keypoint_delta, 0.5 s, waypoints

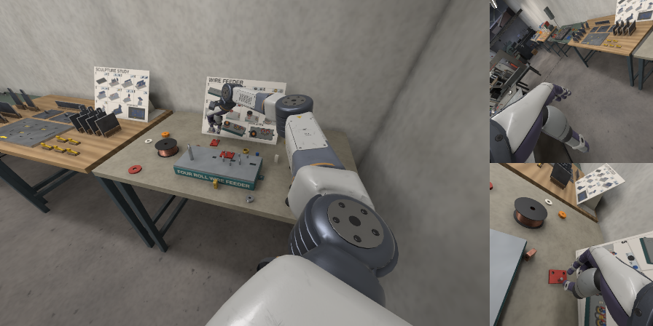R -141 425 763, -1 100 -1, -80 0 60, 5, tips 15 32 125, 16 61 126, 7 44 74, -10 40 66, -22 39 59. L -591 -67 -114, 0 100 0, 81 0 -58, 96, tips 15 12 123, 21 -106 124, 4 -106 125, -13 -107 122, -28 -104 102. Base. Head -55 40. Camera 508, 0 64 77, 100 0 0

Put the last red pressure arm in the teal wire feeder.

R495514511504501500498500508t500500500i500500500m500500500l500500500 L500500500 B500500500 E500500
